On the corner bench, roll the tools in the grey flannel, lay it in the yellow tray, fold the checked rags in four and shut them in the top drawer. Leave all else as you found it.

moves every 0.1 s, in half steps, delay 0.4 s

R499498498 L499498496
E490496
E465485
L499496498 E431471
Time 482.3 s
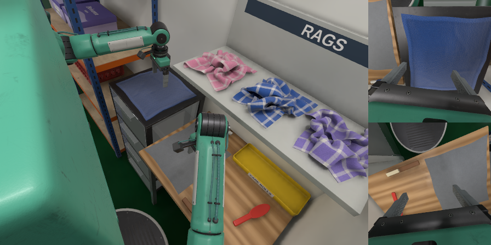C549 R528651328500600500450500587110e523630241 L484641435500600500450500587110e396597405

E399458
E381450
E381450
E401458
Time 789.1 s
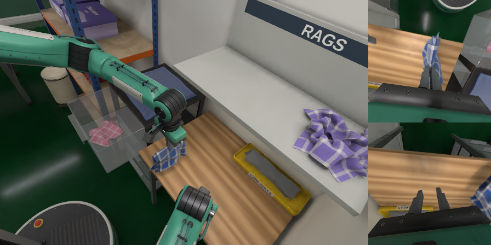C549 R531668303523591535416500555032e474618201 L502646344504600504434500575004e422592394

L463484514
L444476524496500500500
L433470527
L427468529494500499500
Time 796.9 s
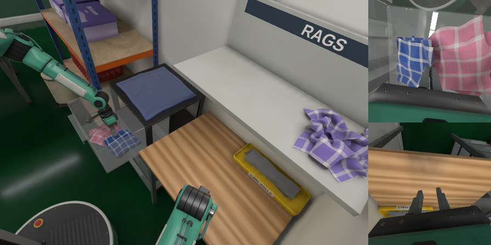C549 R531667303523591535416500555032e474618201 L425718404522594474439534571004e342607423

L511438483498500499500
L509438487
L507436488496500498500e494470515
L504434493e491466516
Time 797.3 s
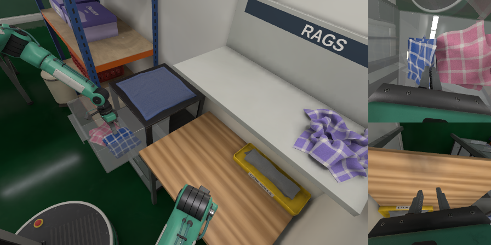C549 R531667303523591535416500555032e474618201 L428710401523594474439535571004e340603425

L497436496
L495436502497500496500
L490440506
L490452506
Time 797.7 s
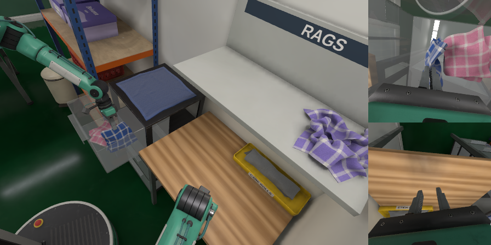C549 R531667303523591535416500555032e474618201 L430697399524593473439536571004e338597428

L491466504498500499500
L495482502
hold
hold
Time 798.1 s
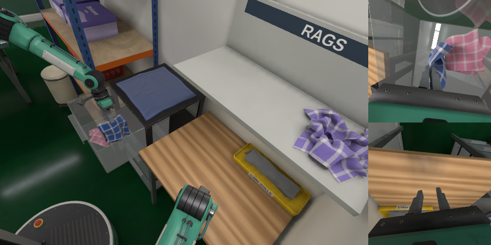C549 R531667303523591535416500555032e474618201 L429683399525592471440538570004e334590430

hold
hold
hold
hold
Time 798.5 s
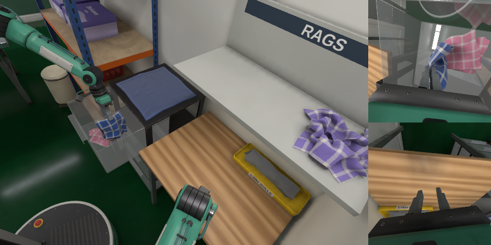C549 R531667303523591535416500555032e474618201 L428680400525592471440539570004e332587431

hold
hold
hold
hold
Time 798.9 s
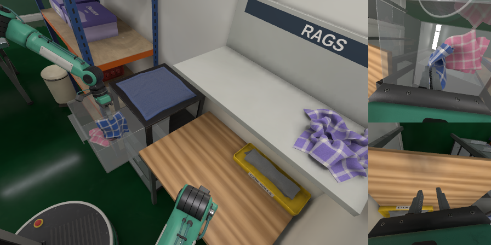C549 R531667303523591535416500555032e474618201 L428680400525592471440539570004e332587431

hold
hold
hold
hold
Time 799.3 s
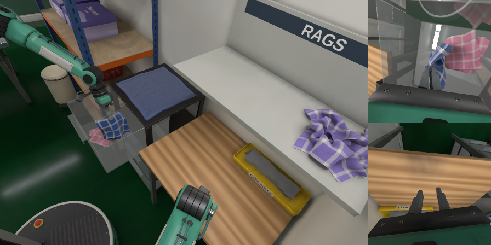C549 R531667303523591535416500555032e474618201 L428680400525592471440539570004e332587431

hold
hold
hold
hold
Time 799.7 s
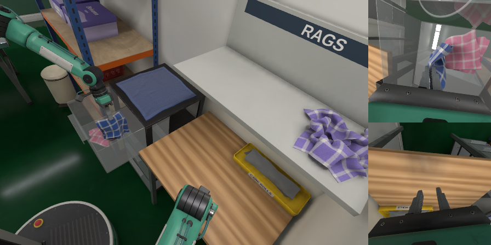C549 R531667303523591535416500555032e474618201 L428680400525592471440539570004e332587431

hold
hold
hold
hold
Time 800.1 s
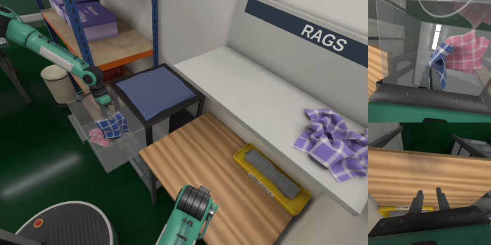C549 R531667303523591535416500555032e474618201 L428680400525592471440539570004e332587431

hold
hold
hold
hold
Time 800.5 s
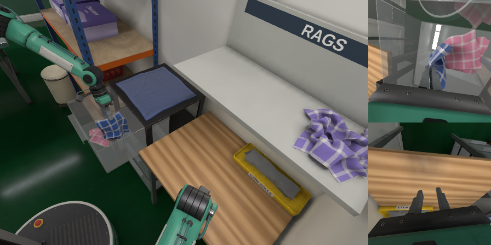C549 R531667303523591535416500555032e474618201 L428680400525592471440539570004e332587431

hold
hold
L498508499
L497518501
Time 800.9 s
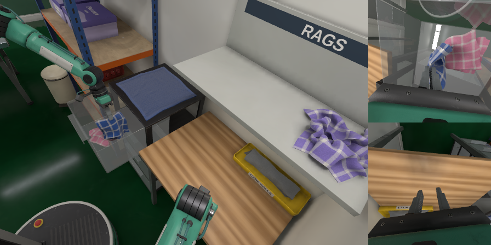C549 R531667303523591535416500555032e474618201 L428680400525592471440539570004e332587431

L496530503
L496538503
L498542499
L503538495498500499500
L509534487
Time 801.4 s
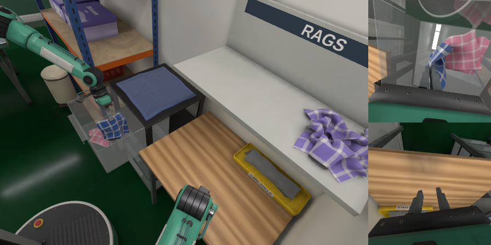C549 R531667303523591535416500555032e474618201 L428682400525592471440539570004e332588431

L514534483499500497500
L518532476497500496500
L520530477
L521526475
